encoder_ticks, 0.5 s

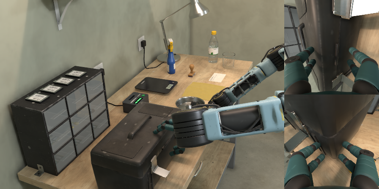R joints 43 52 -84 91 -9 -1 165, 535 -134 61, 61 61 -50, 65 -75 -12, 51, tips 18 -34 131, 19 34 131, -19 26 130, -19 -26 130. L joints 80 25 -115 109 -164 76 -70, 524 51 150, 79 0 -61, -61 0 -79, 85, tips 18 50 131, 19 -51 131, -19 -51 131, -19 51 131. Torso joints 866. Camera 99 972 863, 43 -78 -45, -89 -46 -7
2534,2640,1095,3081,1944,2040,3927,51,18,-34,131,19,34,131,-19,26,130,-19,-26,130,2959,2328,737,3289,178,2916,1250,85,18,50,131,19,-51,131,-19,-51,131,-19,51,131,866

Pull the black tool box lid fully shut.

2517,2691,1103,3127,1945,2042,3921,53,18,-36,131,19,35,131,-19,28,130,-19,-28,130,2996,2349,763,3349,237,2943,1226,112,18,62,132,19,-68,131,-19,-68,131,-19,66,131,866
